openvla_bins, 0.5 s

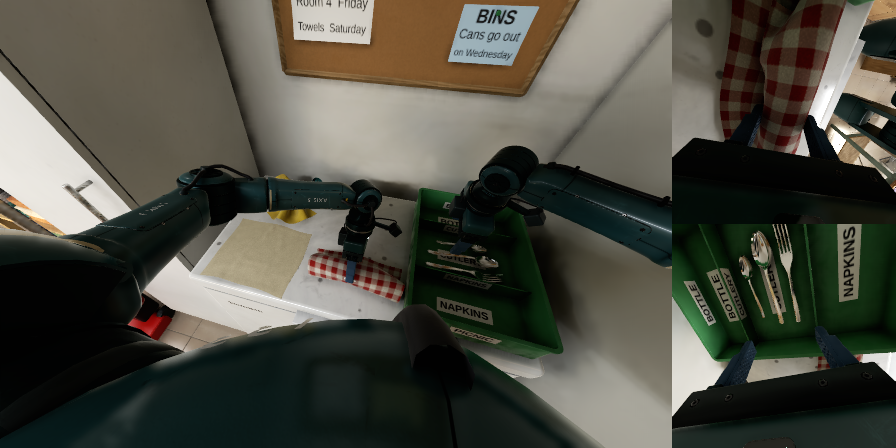R 285 20 545, 8 49 87, -29 84 -45, 83. L 44 120 610, -9 87 49, -27 45 -85, 57. Base. Camera 581, 0 -66 -75

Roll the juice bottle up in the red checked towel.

128 128 128 128 128 128 193 130 122 135 79 117 138 93 128 128 128
